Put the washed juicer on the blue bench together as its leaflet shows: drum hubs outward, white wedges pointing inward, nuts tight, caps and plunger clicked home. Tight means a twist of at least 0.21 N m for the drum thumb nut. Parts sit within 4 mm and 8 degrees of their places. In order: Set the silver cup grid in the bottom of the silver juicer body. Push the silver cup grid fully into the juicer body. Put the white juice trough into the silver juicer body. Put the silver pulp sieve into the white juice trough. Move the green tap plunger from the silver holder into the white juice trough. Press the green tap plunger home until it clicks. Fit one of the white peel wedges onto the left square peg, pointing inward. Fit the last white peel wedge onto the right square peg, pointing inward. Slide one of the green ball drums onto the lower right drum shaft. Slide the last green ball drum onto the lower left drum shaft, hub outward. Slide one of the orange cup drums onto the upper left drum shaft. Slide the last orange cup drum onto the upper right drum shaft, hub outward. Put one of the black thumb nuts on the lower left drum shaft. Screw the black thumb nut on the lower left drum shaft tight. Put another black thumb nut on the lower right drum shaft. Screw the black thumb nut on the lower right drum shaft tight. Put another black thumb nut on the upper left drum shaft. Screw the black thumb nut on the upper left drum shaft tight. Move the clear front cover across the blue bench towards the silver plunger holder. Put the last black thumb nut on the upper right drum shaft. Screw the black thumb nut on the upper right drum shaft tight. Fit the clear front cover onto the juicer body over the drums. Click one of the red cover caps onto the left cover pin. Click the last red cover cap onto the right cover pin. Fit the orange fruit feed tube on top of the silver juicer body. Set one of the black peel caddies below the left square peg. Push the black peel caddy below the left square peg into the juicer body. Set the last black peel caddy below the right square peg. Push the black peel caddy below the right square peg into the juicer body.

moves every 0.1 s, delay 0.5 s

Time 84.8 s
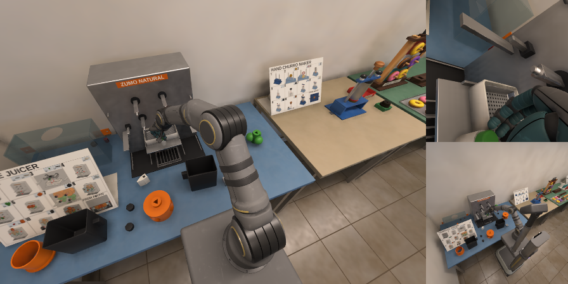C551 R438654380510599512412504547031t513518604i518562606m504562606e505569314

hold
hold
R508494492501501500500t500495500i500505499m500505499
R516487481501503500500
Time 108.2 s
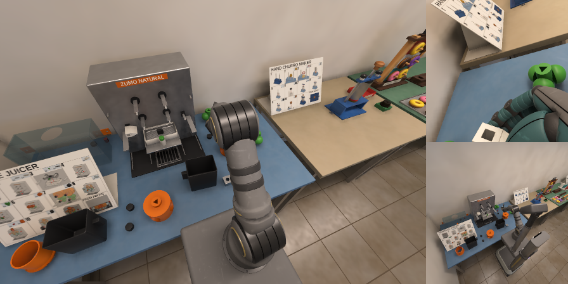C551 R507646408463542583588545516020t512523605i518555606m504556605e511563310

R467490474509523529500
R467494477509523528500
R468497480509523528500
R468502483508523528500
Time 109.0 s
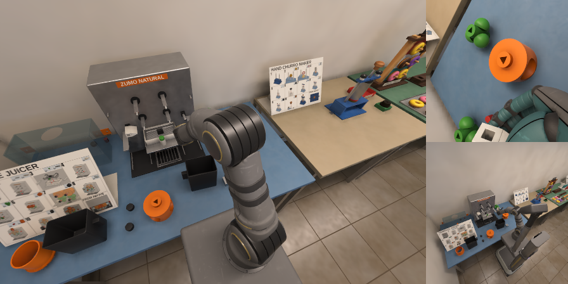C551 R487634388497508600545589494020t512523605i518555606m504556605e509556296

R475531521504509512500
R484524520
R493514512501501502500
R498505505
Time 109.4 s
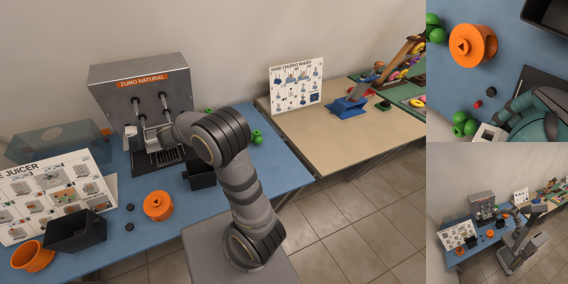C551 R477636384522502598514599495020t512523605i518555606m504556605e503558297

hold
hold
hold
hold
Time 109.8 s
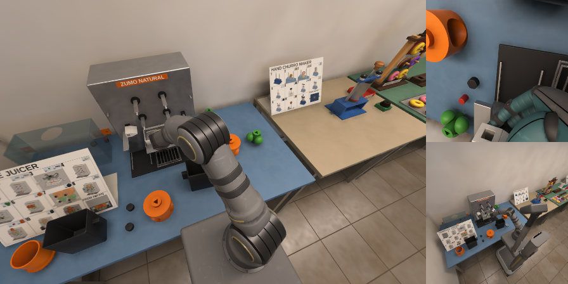C551 R470645389533501594499600499020t512523605i518555606m504556605e495567304

R499499503500500501500
R498499506500501501500
R498499507
R498500506
R499499506
R499500505
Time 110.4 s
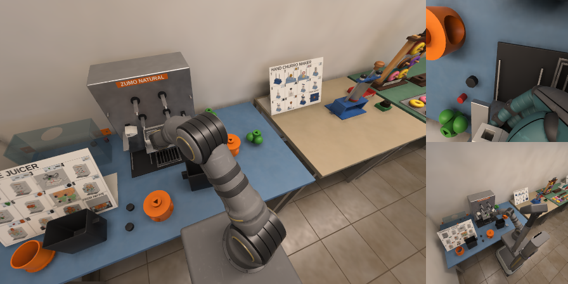C551 R469646390533501595499600499020t512523605i518555606m504556605e494568305

R499500506
R499500506
R499499505
hold
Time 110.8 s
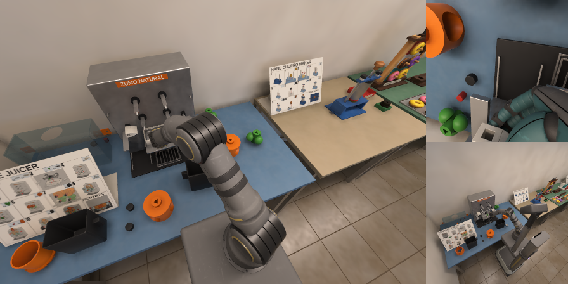C551 R468646391534501594498600499020t512523605i518555606m504556605e494569306

hold
hold
R498500507
R496500514
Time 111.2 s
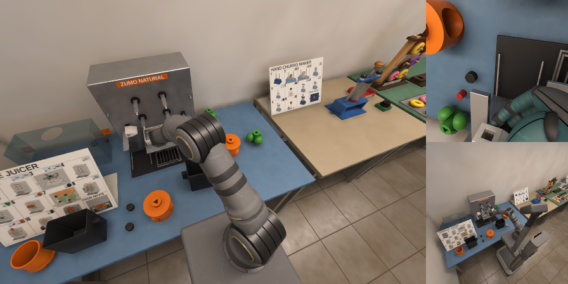C551 R468646393534501594498600499020t512523605i518555606m504556605e494570307

R494500519
R494499519
R495499515500500501500
R497499511
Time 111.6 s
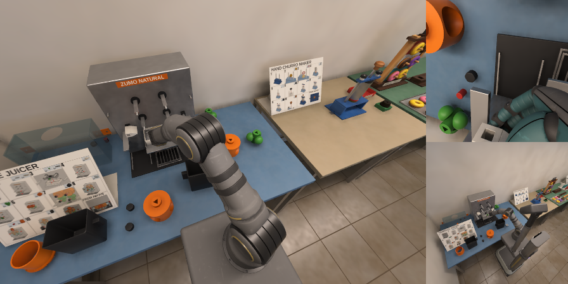C551 R468646394533501594498600499020t512523605i518555606m504556605e493570307

R498499507
R499499505
hold
hold
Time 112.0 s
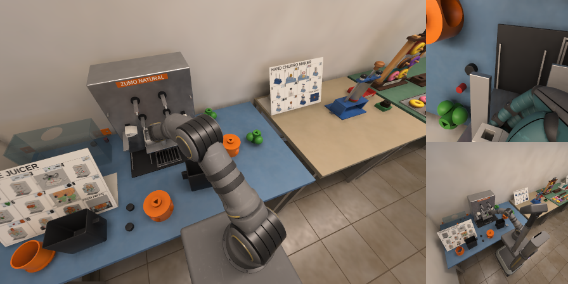C551 R466646399534501594498600499020t512523605i518555606m504556605e492574310

hold
R501499500t500506498i500495498m500498499
Rt500502500i500498500m500499500
R502499499t500499500i500501500m500501500
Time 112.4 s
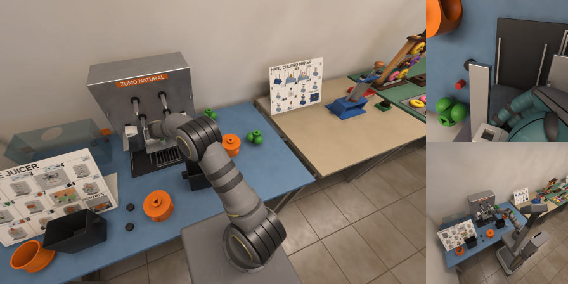C551 R465646402534502594498600499020t512523605i518555606m504556605e492575312

Rt500499500i500501500m500501500
Rt500498500i500502500m500502500
R501499500t500497500i500502500m500502500
Rt500495500i500505500m500505500
Ri500504500
Rt501498500i500502500m500502500
Rm500499500
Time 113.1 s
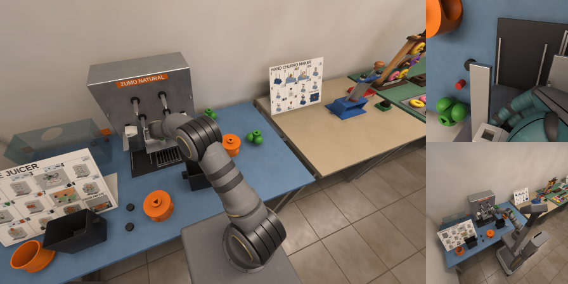C551 R465646401534502594497600499023t512522605i518557606m503558606e492575311

R503500495
R505500489
R507500484
R507500484
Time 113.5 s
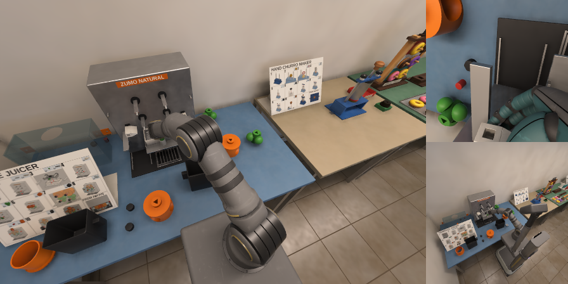C551 R465646401534502594497600499032t512517605i518562606m503563606e492575311

R505499488
hold
hold
R501500500
hold
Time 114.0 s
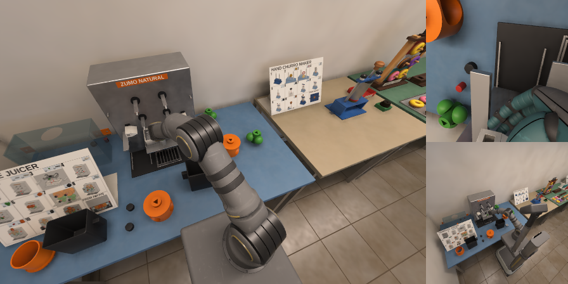C551 R466646399534502594497600499032t513517605i518562606m503561606e493573310

hold
R504498490500503503500t500496500i500504500m500505500
R506495480501506506500t500490500i500510500m500510500
R508492474501510510500t500487500i500512500m500512500
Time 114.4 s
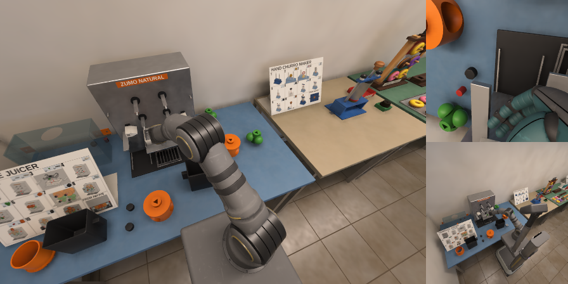C551 R467646396534502594497600499032t513517605i518562606m503561606e493571308

R509489474501512512500
R510487478502515514500
R512485482502517516500
R514483487503520519500
R517483491503523521500
R520483496504525523500
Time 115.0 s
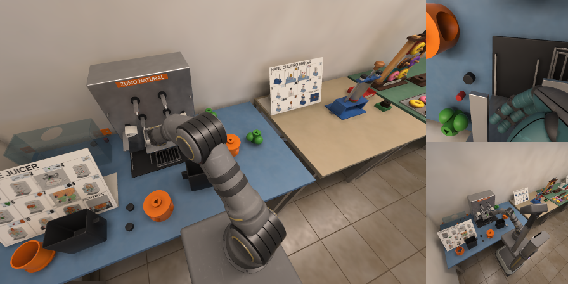C551 R469644391538503592492600500048t513509605i518570606m503570606e494568306

R523485500505526523500
R526486505505527524500
R527488508506527524500
R529491511506527524500
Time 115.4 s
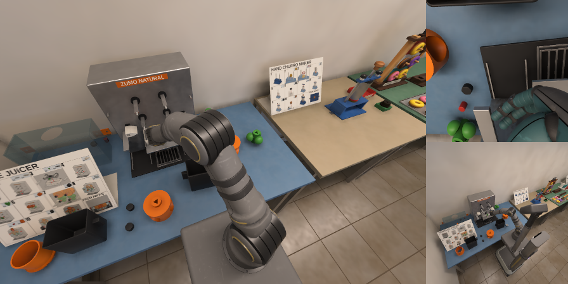C551 R473640384553509584475597506058t513504605i518574606m503574606e498563302

R530493513506527523500
R533495515506528523500
R534497516507528523500
R536500517507528523500
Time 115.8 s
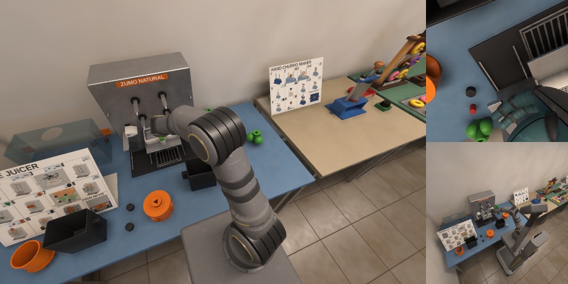C551 R480635382571522567454587521058t513504605i518574606m503574606e502560299

R538502518507528522500
R540503519507528522500
R541505520508528522500
R543507520508528521500
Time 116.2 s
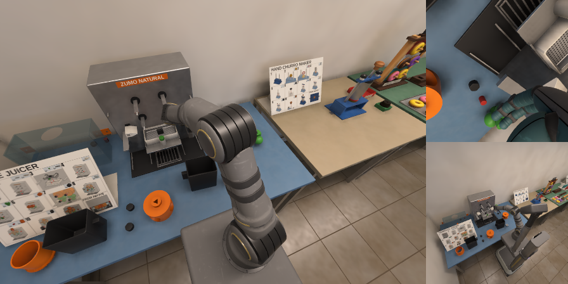C551 R490633386581539544443570543058t513504605i518574606m503574606e506558300

R544509521509528521500
R546511521509529521500
R547513521509529521500
R548515521509529521500
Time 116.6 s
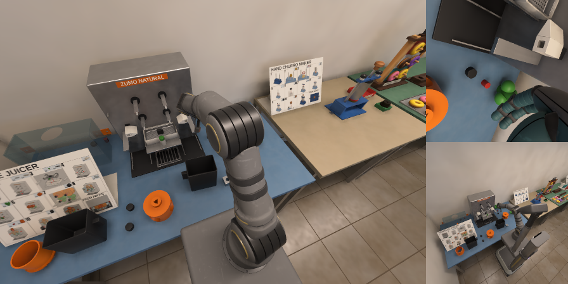C551 R502634390579557522445551566058t513504605i518574606m503574606e510558301

R549517520510528521500
R551520520510528520500
R553522519510528520500
R553524518510529520500
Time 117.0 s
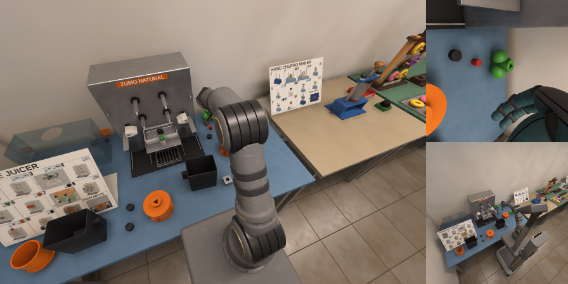C551 R516638397567574504460532586058t513504605i518574606m503574606e514559305

R554527517510529520500
R554530516511529519500
R553533514511528519500
R548536510511528519500
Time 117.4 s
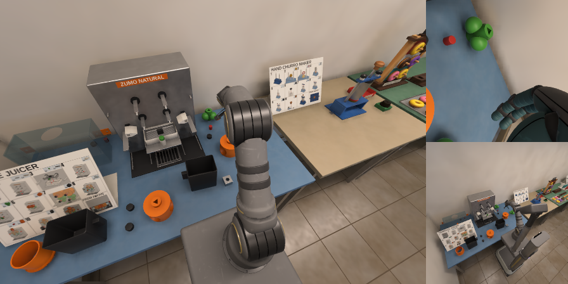C551 R531644403547588493485516598058t513504605i518574606m503574606e518562311

R542536506511526518500
R528527503508519513500
hold
R505505501502504502500
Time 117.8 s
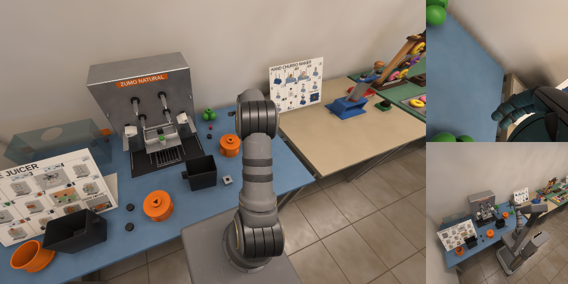C551 R547653409523597491516505599058t513504605i518574606m503574606e525568318

hold
hold
hold
R498512501500501500500
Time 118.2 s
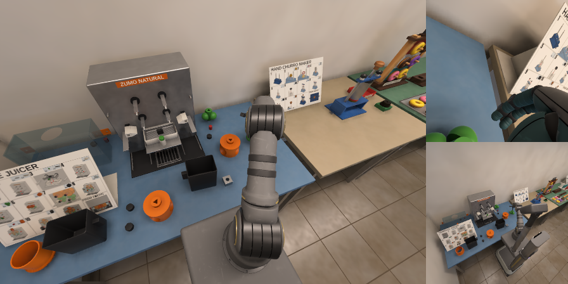C551 R561664412502600499543500590058t513504605i518574606m503574606e532575324

R498524501500502500500
R498532501
R498532501
R499526500
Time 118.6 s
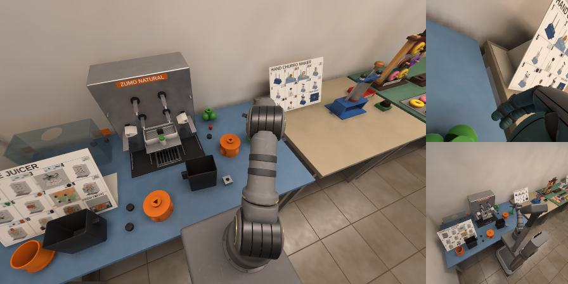C551 R562666412500600500547500588058t513504605i518574606m503574606e533576324

R500520500
hold
R500506500
hold
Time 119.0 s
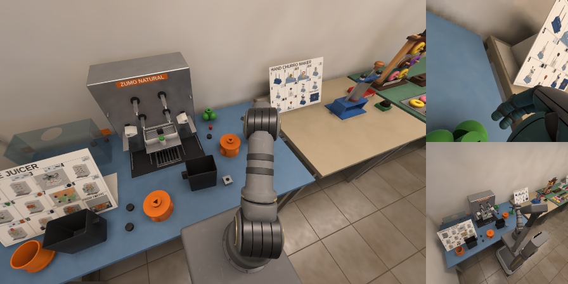C551 R561673412500600500548500588058t513504605i518574606m503574606e532580327

hold
hold
Rt500502500m500497500
Rt500504500i500498500m500495500
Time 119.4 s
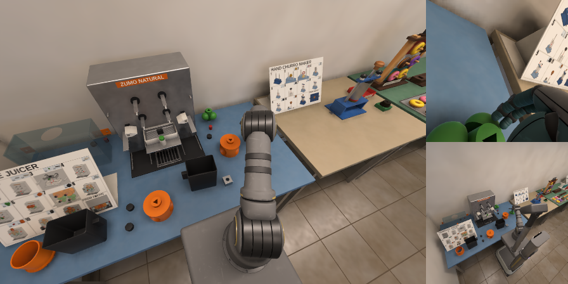C551 R561679412500600500548500588058t513504605i518574606m503574606e531584329

Rm500495500
Rt500504500m500495500
Rt500504500i500497500m500494500
Rt500504500
Rt500504500m500494500
Rt500504500i500497500m500494500
Rt500504500m500494500
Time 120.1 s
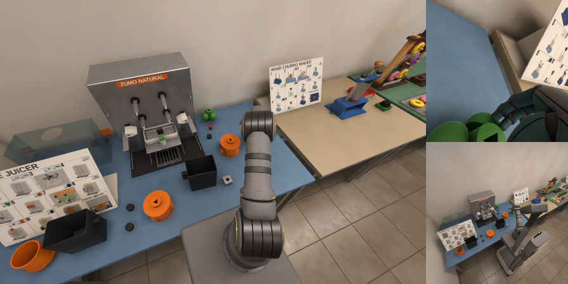C551 R561680412500600501548500588052t513507605i518573606m503570606e531584329

Rt500504500i500496500m500494500
Rt500500499i500495499m500499499
Rt500499500i500494500
Ri500494500
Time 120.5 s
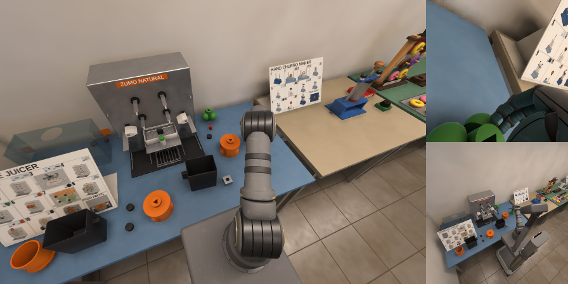C551 R561680412500600501548500588043t513511605i518570606m503565606e531584329

Ri500495500
Ri500493500
Rt500501500i500498500
Rt500511498i499493498m500497499
Rt501520496i499488496m500494498
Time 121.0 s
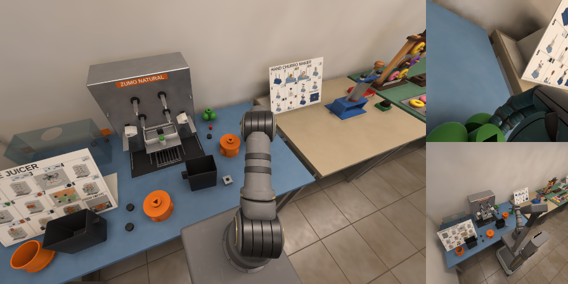C551 R561680412500600501548500588038t513512605i518564606m503562605e531585329

R500498500t502526494i499484495m500492498
R500490500t502525494
R500481500t502526493i499483495m501491498
R500482500t502527492i499481494
R500487500m501490497
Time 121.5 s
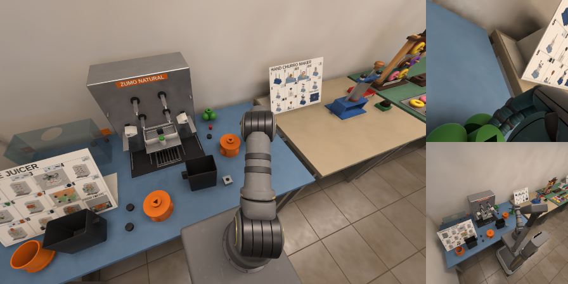C551 R561680412500600500548500588034t513513604i518559605m503561605e531584329

Rt502527492
hold
hold
hold
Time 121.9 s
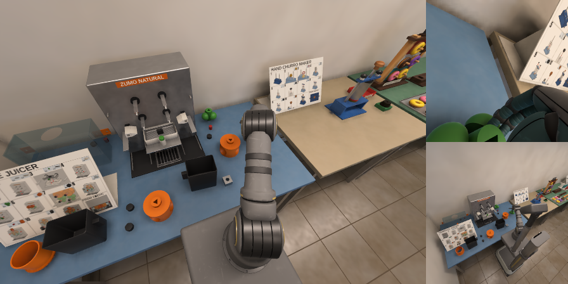C551 R561676412500600500548500588032t513515604i518559605m503560605e531583329

R492474499
R483450497
R470432493503501501500
R460430488506501503500e480455463
R452434482514502506500
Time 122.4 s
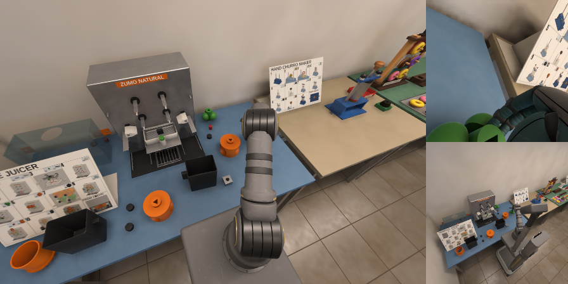C551 R561675412500600500548500588032t513515604i518559605m503560605e531581328

R447440477521503510500
R446449473526503513500
R446458471528503515500
R446465470530503516500e461482450
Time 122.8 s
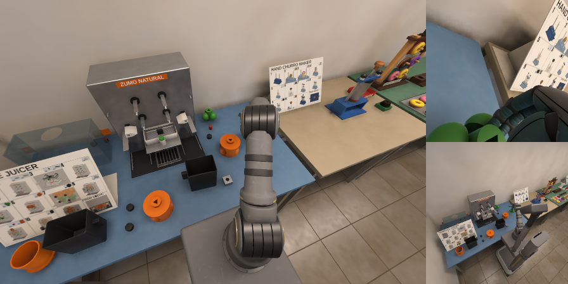C551 R557663411500600501548499587032t513515604i518559605m503560605e528574323

R444469469532504516500e465488452
R445473467535505517500e472492457
R446477465536505516500
R446482464536505516500
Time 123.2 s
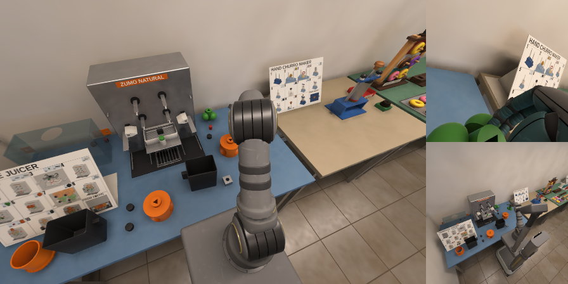C551 R540642406492597522551485585032t513515604i518559605m503560605e518560307

R444487463536505516500
R441492462536505517500
R438496460536505517500e441533489
R435502459535504516500e437543487
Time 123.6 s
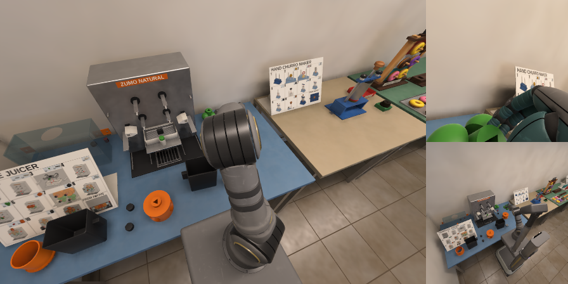C551 R521631397476580554558467574032t513515604i518559605m503560605e506554291

R432508457532503514500e440549485
R430517457525503511500
R430525459515502507500
R434533471
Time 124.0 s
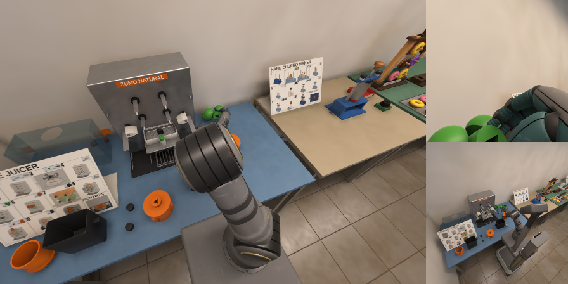C551 R502625386468547582570453554032t512514604i518558605m503560605e497557284

R441538489
R457533502
R476521505
hold
